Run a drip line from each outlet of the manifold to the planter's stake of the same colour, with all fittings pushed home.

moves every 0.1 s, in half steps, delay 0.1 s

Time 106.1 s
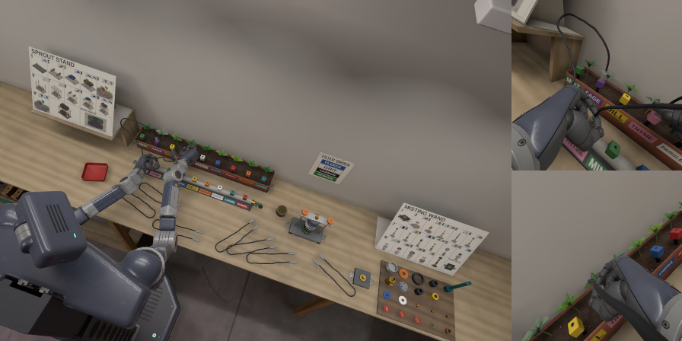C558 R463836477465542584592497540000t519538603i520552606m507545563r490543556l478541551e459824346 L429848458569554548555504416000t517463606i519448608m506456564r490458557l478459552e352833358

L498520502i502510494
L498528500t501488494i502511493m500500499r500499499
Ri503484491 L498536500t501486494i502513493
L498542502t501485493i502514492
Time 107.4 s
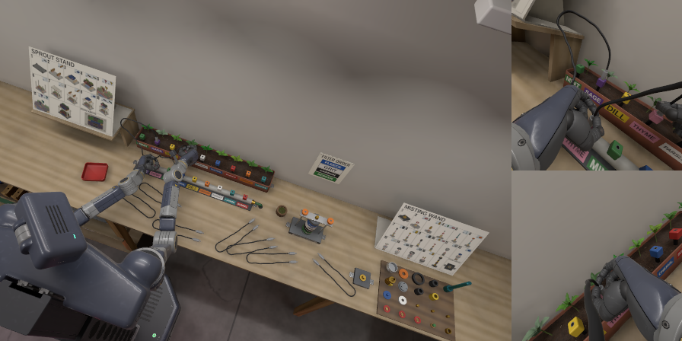C558 R463836477465543583592498540000t519538604i519553606m507545563r490543556l478541551e459824346 L429850459570553548554505416000t518462604i519448606m506455563r490457556l478458551e352834358

R496492497t501516492e507500497 L498494500
Li503515490
L498496498502500500500t502486493i503513492m500499500
Lt501491496i502509495m500499499
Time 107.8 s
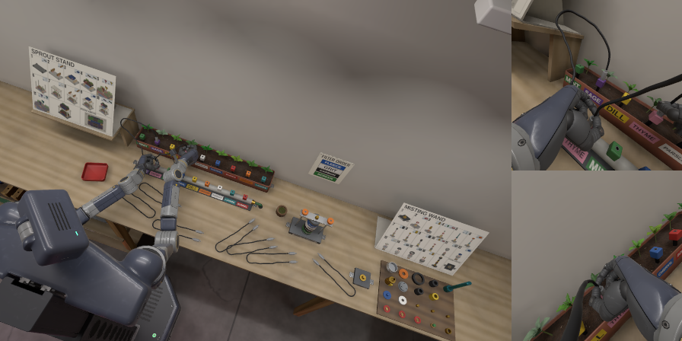C558 R463835477465543583592498539000t519538605i519553607m507545563r490543556l478541551e460824346 L429850459570553548554504416000t518462605i519448607m506455563r490457556l478458551e352834357

Lt501493497i501507496
hold
Lm500500501
hold
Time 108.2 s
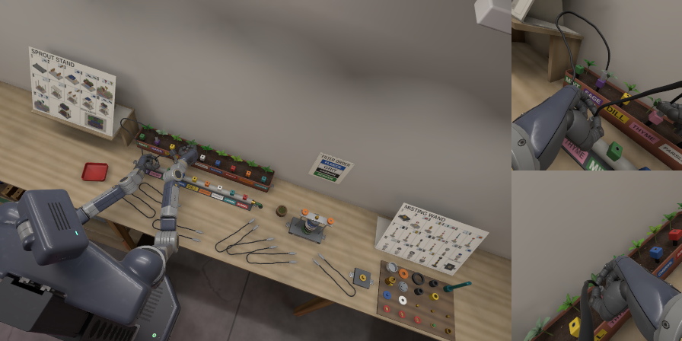C558 R463835476465543583592497539000t518538605i519553607m507545563r490543556l478541551e460824345 L429850459570553548554505416000t517463605i519448607m506455562r490457556l478458551e352834357

hold
Rt501512493i503487491m500500501r500500501l500500501 L500500500t501495498i501505497m500501502r500500501l501501501
R498500500500500500500t500503498i501499497m500501504r500499502 L500502500t501502501i500496499m500502504r500503503l501502503
Rt499493501i499510500m500499509r500499505l500499505 L498502500498500502500t500507502i498488500m500503507r500503506l500501505
Rt499489503i498513501m500499505r500498508l501498507 Lt500509501i498487500m500501506r500501505l501502507
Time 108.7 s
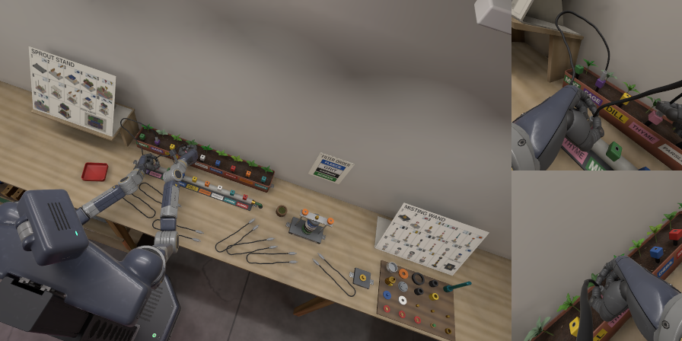C558 R462835477465543583592498540000t518537604i519556606m507545568r490542559l478541553e460824346 L429850459570553548554505416000t518465606i519443607m506457567r490460559l478460554e352833358

R501500496t500489503i498513501m499500505 Lt500508501m500500504r500500504l500501505
R503500492t500495501i499505501m499499504r500499504l501499503 L497502495t500503500m500499505l501501503
R507496485i500501500m500499504r500500502 L490498490r500500502
R510494475t500501499i500499500l500500501 L480494484r500500502
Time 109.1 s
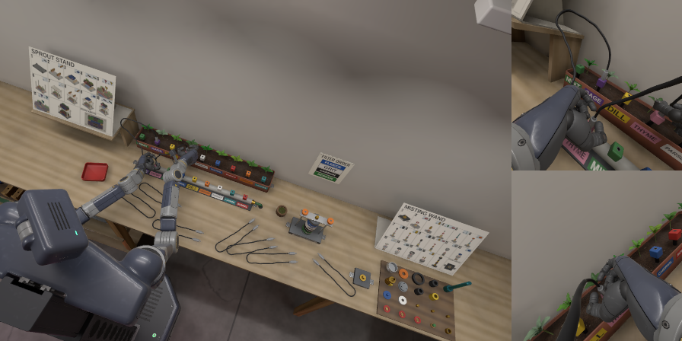C558 R463835476465543583592497540014t518527607i517567608m506544573r490540565l479539559e460824345 L428850459569554548554505416012t518472607i517434607m506457573r490460563l479461559e352833358

R510494469498500500500 L479490480r500500502
R508496469 L483486481r500500502
R505504460493498495500 L481480472
R503512446484496487500 L474470461498502500500
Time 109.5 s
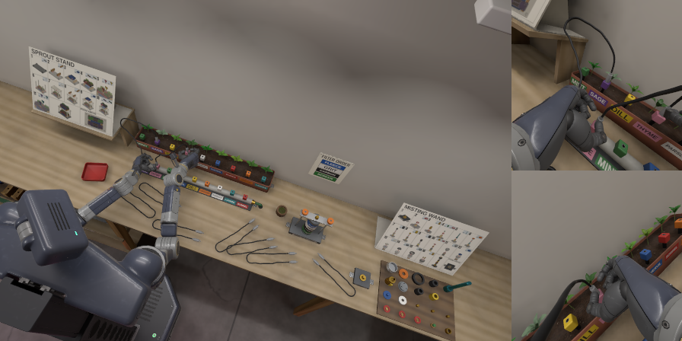C558 R465834470465544583592498540012t518528606i517567608m506543574r490540566l479539560e461827340 L424847455570554548554505416012t518472607i517434607m506457574r490460566l479461559e351835352

R500518441474496477500 L470466452496506499500
R496522442464494471500 L473466448494510499500
R492528444461492467500 L476470451492512499500
R488534441460492464500 L478472453492514499500
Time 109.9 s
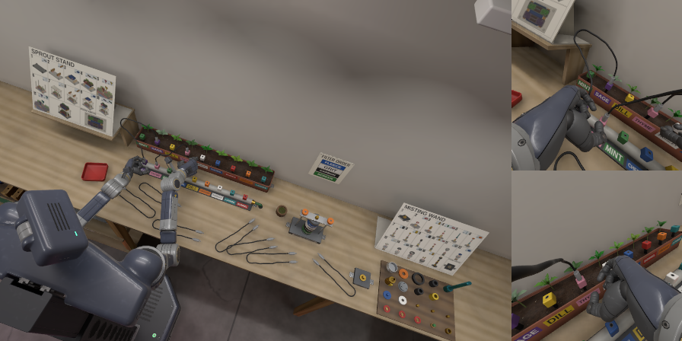C558 R465840456473567569589490545012t518528606i517567608m506543574r490540566l479539560e462831334 L418840445572555542549501413012t518472607i517434607m506457574r490460566l479461559e350837341

R485534436458490464500 L476470451490516498500
R484532432458490464500 L473468448490518498500
R482532428460490464500 L471468444492520501500
R481530426462488465500 L472468442492522501500
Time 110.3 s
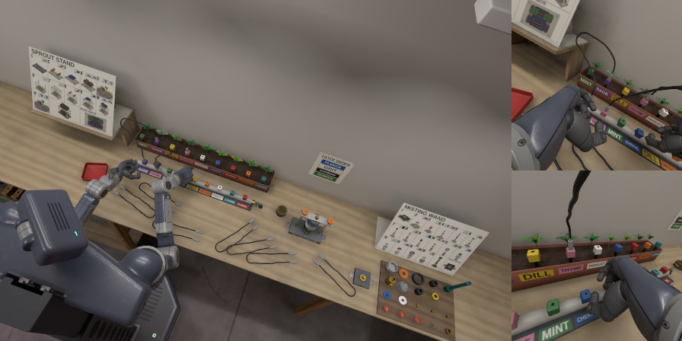C558 R462849441490590542582483555012t518528606i517567608m506543574r490540566l479539560e461832331 L412834434577557529538494408012t518472607i517434607m506457574r490460566l479461559e353838330

R481524424464488465500 L469468444492524501500
R481522424463488467500 L465468445494524499500
R479518423463486469500 L460470450496526499500
R479514421461486469500 L457474456498528500500
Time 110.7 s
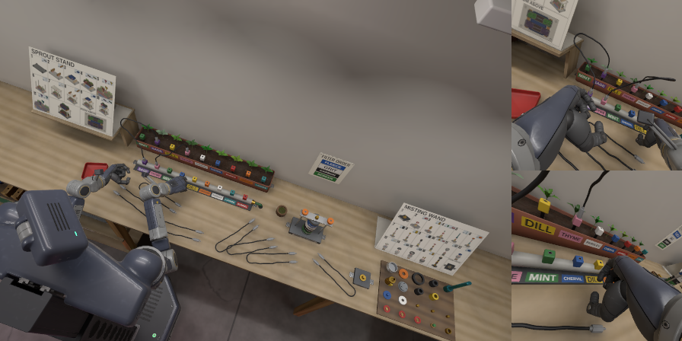C558 R458855421515598512569481570012t518528606i517567608m506543574r490540566l479539560e460834326 L404826419581557509519489403012t518472607i517434607m506457574r490460566l479461559e358837323

R481512424461486469500 L454476461502530498500
R482512428459484468500 L453476467507530497500
R484514440459484470500 L454478472509526495500
R486518453460484475500 L458480474511524494500
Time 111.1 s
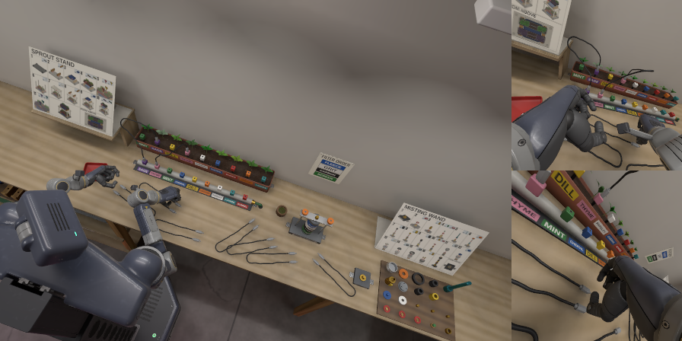C558 R455857406535593489558488581012t518528606i517567608m506543574r490540566l479539560e459835324 L395821412583556496500492400012t518472607i517434607m506457574r490460566l479461559e358838325

R491518468465488480500 L469484478511518494500
R495514483476492486500 L481488482509512495500
R497508491487496494500 L490494488
R501502496494498499500
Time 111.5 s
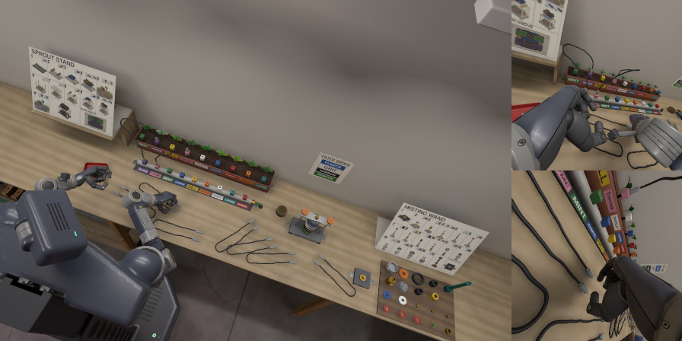C558 R454860400549582472550499587012t518528606i517567608m506543574r490540566l479539560e458834327 L389818408584554490488500401012t518472607i517434607m506457574r490460566l479461559e358838326

L500498498
hold
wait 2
L501498496
R502500498
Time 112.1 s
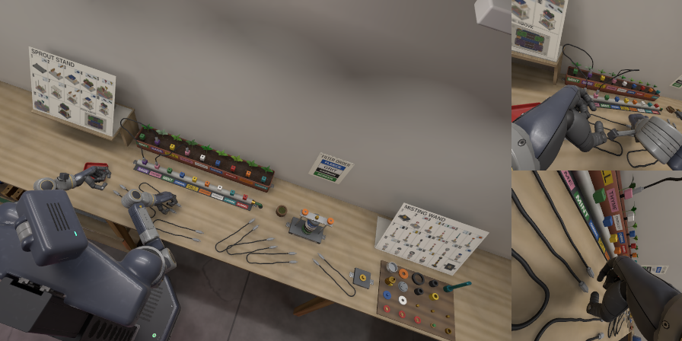C558 R454860399549582471550501587012t518528606i517567608m506543574r490540566l479539560e458834327 L389818408584554490488500401012t518472607i517434607m506457574r490460566l479461559e358838327

L499498496
hold
hold
R500504498
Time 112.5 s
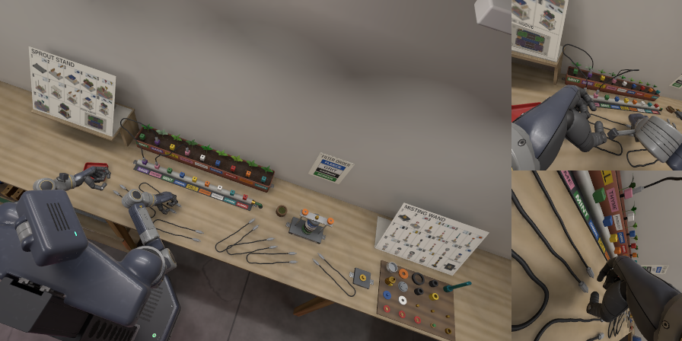C558 R454860400549582471550501587012t518528606i517567608m506543574r490540566l479539560e458834327 L389818407584554490488500401012t518472607i517434607m506457574r490460566l479461559e359838327

R501524494501504496500
R500542490499506494500
R499538492
R499524494
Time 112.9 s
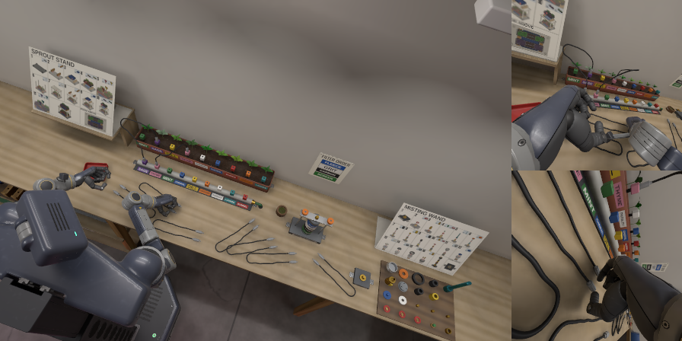C558 R454866398551580469552500585012t518528606i517567608m506543574r490540566l479539560e457834326 L389818407584553490488500401012t518472607i517434607m506457574r490460566l479461559e359838327

R497514493
R497508491t500503500i501496500
R497506493t500504500i501495500
Ri501495500
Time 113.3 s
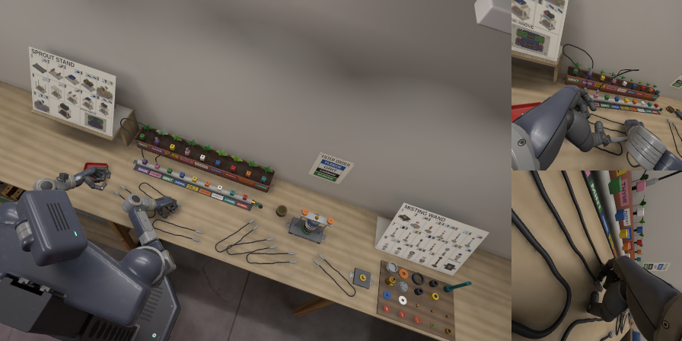C558 R454869397551581470552499585009t518530606i518564608m506543574r490540566l479539560e457834325 L389818407584553490488500401012t518472607i517434607m506457574r490460566l479461559e359838327

R500504498t500503500i500495500
Ri500495500
Rt500502500i500495500
Rt500502500i500495500
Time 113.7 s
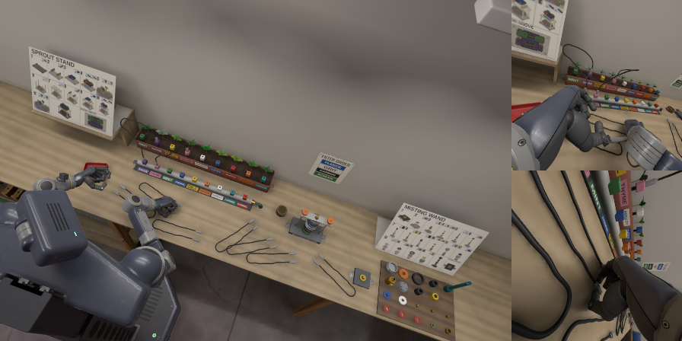C558 R454869398551581470552499585004t517533606i518560608m506543574r490540566l479539560e457834325 L389818407584553490488500401012t518472607i517434607m506457574r490460566l479461559e359838327

Rt500501499i500497499m500500499
Rt501508496i501492496m500500497r500500497l500500498
Rt502514492i503487492l501500497
Rt502515492i503486492m500500497r500500497
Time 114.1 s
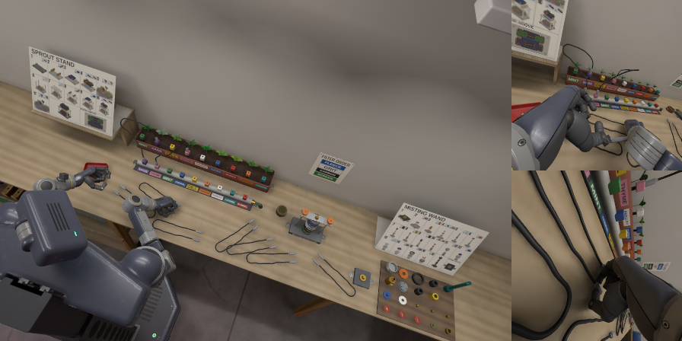C558 R454869398551581470552499585002t517534606i518559607m507543572r490540565l478539558e457834325 L389818407584553490488499401012t518472607i517434607m506457574r490460566l479461559e359838327

R499502496t502517490i503483489m500500497r500500497l501501497
R500496498t503519489i503482488m500500497r500500497
R506484503t503521487i504479487m500500497r500500497l500500498
R510458510t503520488i504481488m500500497r500500497l500500498
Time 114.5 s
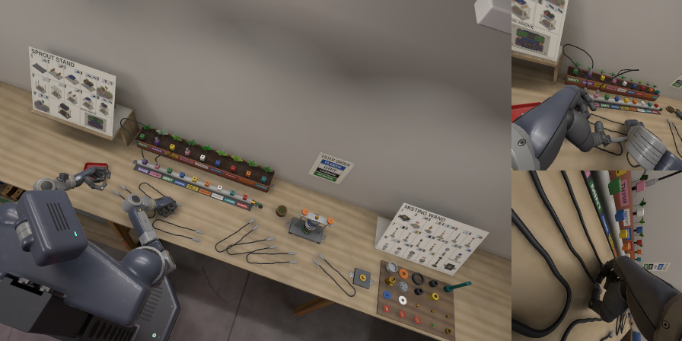C558 R454868398551581470552500586002t518534606i519558608m507543568r490540560l479540555e457834325 L389818407584553490488499401012t518472607i517434607m506457574r490460566l479461559e358838327

R517436517502500502500t502516491i503484491m500500497l500500498
R528432523507500507500t501512493i502488493m500500497r500501497l500501498
R540440529514498515500t501510494i502490494m500500497l500501498e519496505
R547466533524496527500m500501498
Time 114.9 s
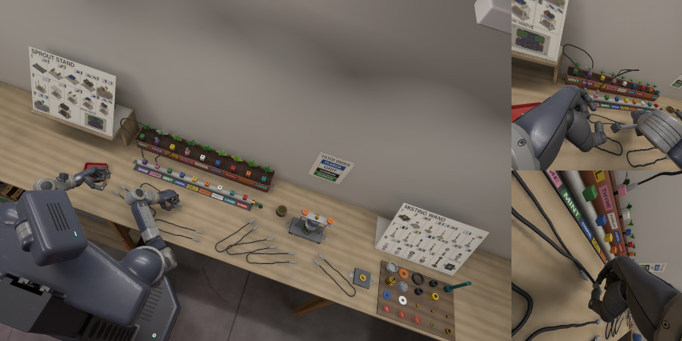C558 R459856402547584473552499586002t518534606i518558608m507543565r490541557l479541552e458833328 L388818407584553490488500401012t518472607i517434607m506457574r490460566l479461559e358838327

R549490533532496536500r499501499l500501499
R549506531536496539500t501510495i502489494m500501499
R547514531536496539500r500502499
R544516528535496541500t502512494i503487492
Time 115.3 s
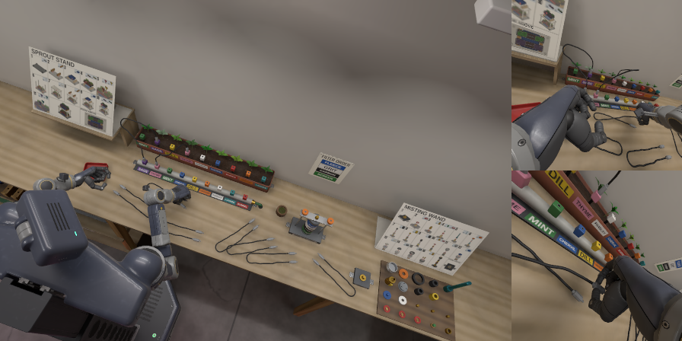C558 R470856412520598498550491586001t518535605i518558608m507545563r490542556l478542551e462836318 L389818407584553490488500401012t518472607i517434607m506457574r490460566l479461559e359837326

R540514527535496541500t502515493i503485491
R534508524535498541500t502517491i504484489
R525500519535500543500t502519489i504482487
R512482510533500542500t503520488i505480486
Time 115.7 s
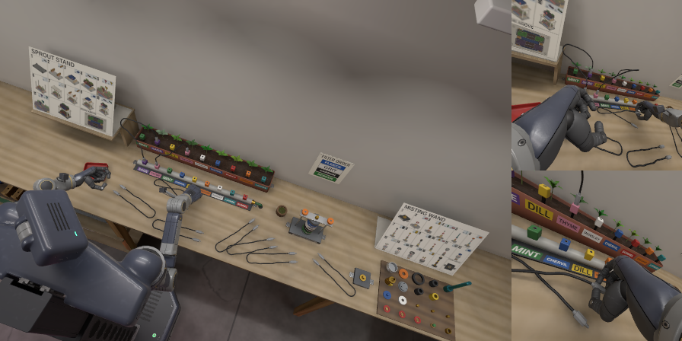C558 R476858419488596525553485584001t518536605i518558608m507545563r490543556l478542551e461837309 L389818407584554490488500401012t518472607i517434607m506457574r490460566l479461559e359837326

R502462502531500542500t502518489i504482487
R485440493529500542500t502514492i503485490l500500499
R472424485526500539500t501510495i502489493m500501499r499501499
R461412477520500534500t501508496i502490494
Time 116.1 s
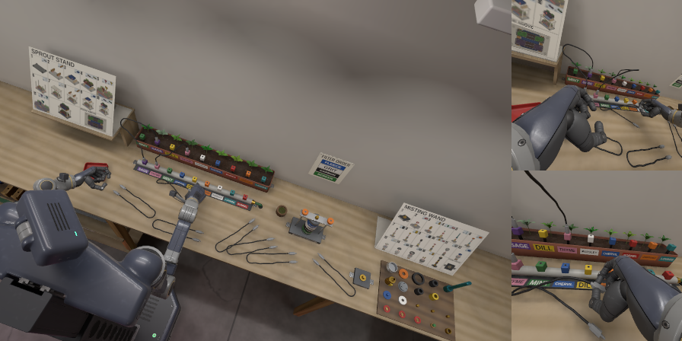C558 R472845419461580544558484580001t518535605i518558608m507545562r490543555l478542550e459838304 L389818407584554490488500401012t518472607i517434607m506457574r490460566l479461559e359837326

R456404472517500529500
R453402469514498527500t501510496i502489494
R451400469510498524500t502512494i502487492m500499501r500500501l501500501 L500498498
R449398469508498522500t502514492i502485490
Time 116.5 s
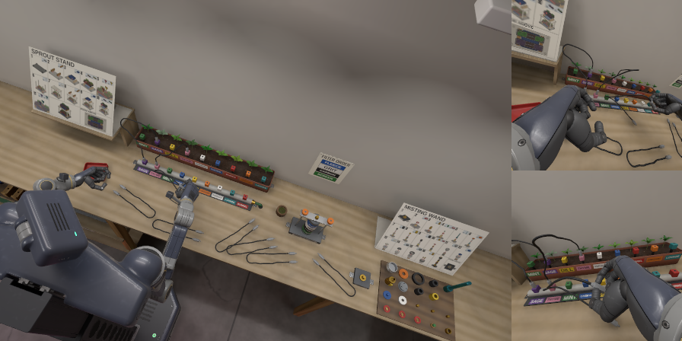C558 R462822413445565552561488579002t517535605i518557608m507545562r490544555l478542550e458838302 L389818407584553490488499401012t518472607i517434607m506457574r490460566l479461559e359837326

R449396467509496520500t503517491i504484489
R449396467507496517500t503519490i504482487
R449396467505496517500t503520488i504480485
R449396469503494515500
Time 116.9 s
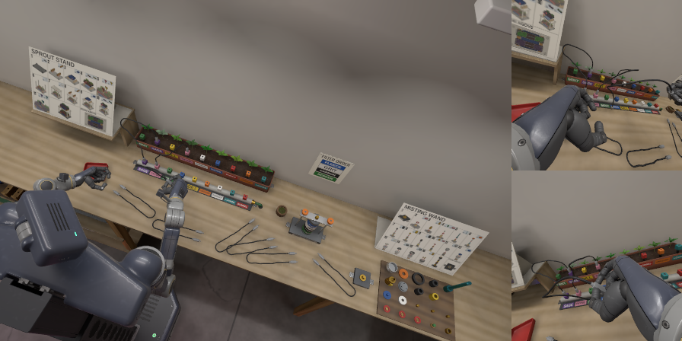C558 R450799406436554554560492579001t518536605i519557608m507545563r490544556l478542551e461837310 L389818407584554490488500401012t518472607i517434607m506457574r490460566l479461559e359837327

R453396469503494515500
R455398470503494515500
R456400472503494515500e533456613
R459404477502492513500
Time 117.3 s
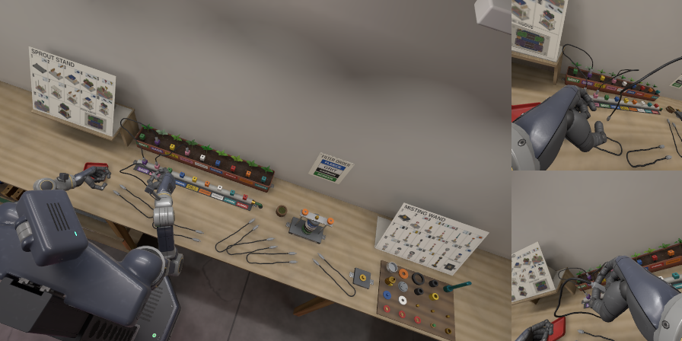C558 R439776399428545553558496581000t518536605i519557608m507545563r490544556l478542551e468831333 L389818407584554490488500401012t518472607i517434607m506457574r490460566l479461559e359838326

R465412480502490513500
R476432486502492511500
R485456491501494506500
R493478495
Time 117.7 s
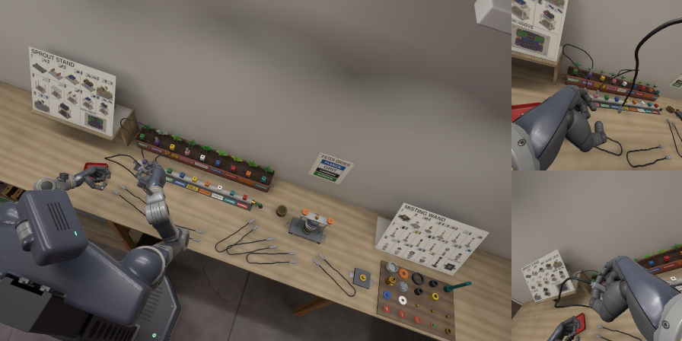C558 R433761397422540549553499585000t518536605i519557608m507545563r490544556l478542551e470818351 L389818407584553490488500401012t518472607i517434607m506457574r490460566l479461559e359838326

hold
hold
hold
hold
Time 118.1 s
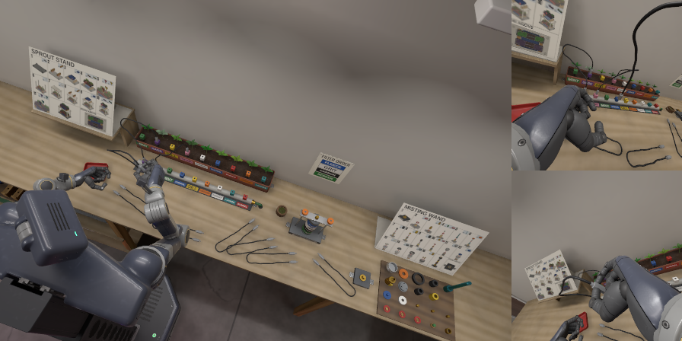C558 R433760396422539549553499585000t518536605i519557608m507545563r490544556l478542551e470818352 L389818407584554490488500401012t518472607i517434607m506457574r490460566l479461559e359838326

hold
hold
hold
hold
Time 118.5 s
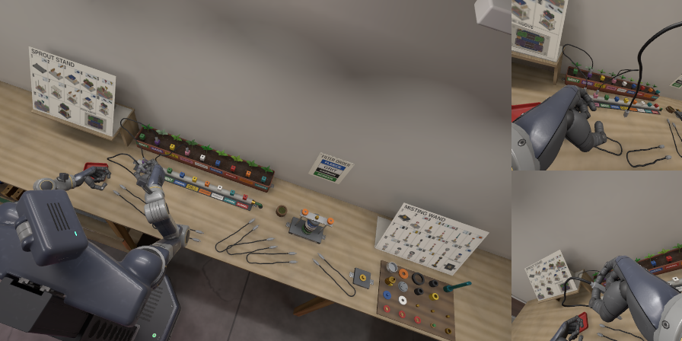C558 R433760396422539549553499585000t518536605i519557608m507545563r490544556l478542551e470818352 L389818407584554490488500401012t518472607i517434607m506457574r490460566l479461559e359838327

hold
hold
hold
hold
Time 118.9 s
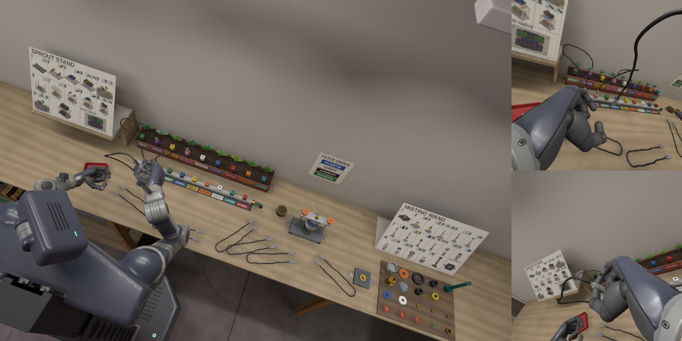C558 R433760396422539549553499585000t518536605i519557608m507545563r490544556l478542551e470818352 L389818407584554490488500401012t518472607i517434607m506457574r490460566l479461559e359838327

hold
hold
hold
hold
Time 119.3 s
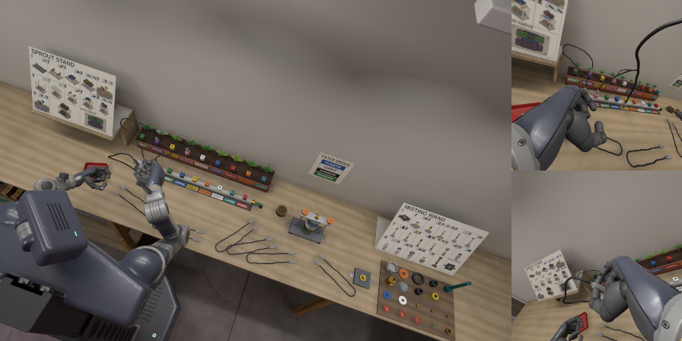C558 R433760396422539549553499585000t518536605i519557608m507545563r490544556l478542551e470818352 L389818407584554490488500401012t518472607i517434607m506457574r490460566l479461559e359838327

hold
hold
hold
hold
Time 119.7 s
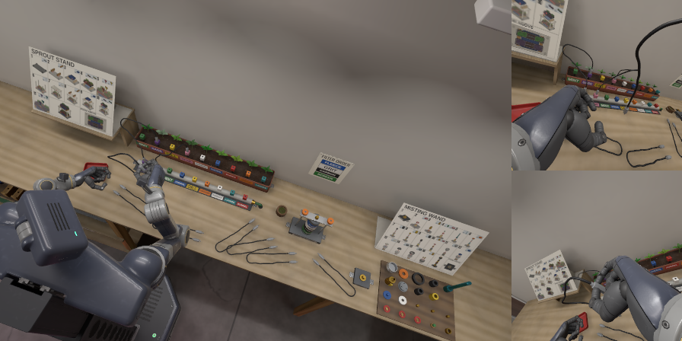C558 R433760396422539549553499585000t518536605i519557608m507545563r490544556l478542551e470818352 L389818407584554490488500401012t518472607i517434607m506457574r490460566l479461559e359838327

hold
hold
hold
Rt503519489i504480484
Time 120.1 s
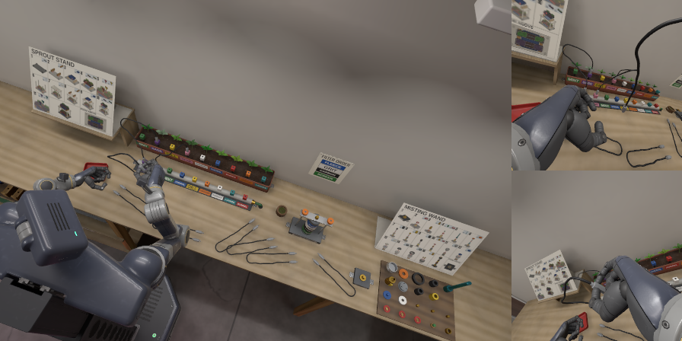C558 R433760396422539549553499585000t518536605i519557608m507545563r490544556l478542551e470818352 L389818407584554490488500401012t518472607i517434607m506457574r490460566l479461559e359838327

hold
hold
hold
hold
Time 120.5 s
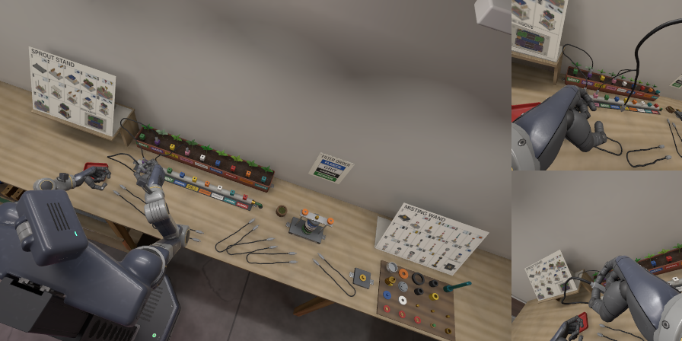C558 R433760396422539549553499585000t518536605i519557608m507545563r490544556l478542551e470818352 L389818407584554490488500401012t518472607i517434607m506457574r490460566l479461559e359838327

hold
hold
hold
hold
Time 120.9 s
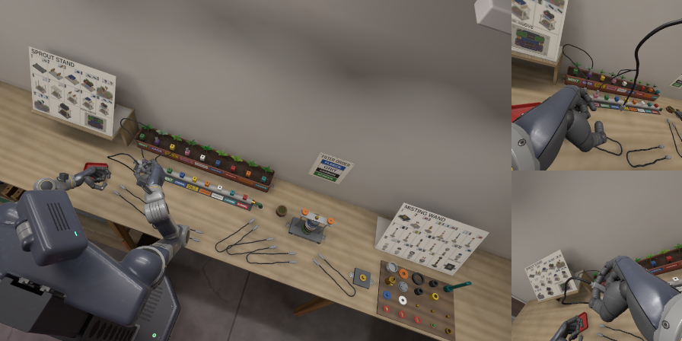C558 R433760396422539549553499585000t518536605i519557608m507545563r490544556l478542551e470818352 L389818407584554490488500401012t518472607i517434607m506457574r490460566l479461559e359838327

hold
hold
hold
hold
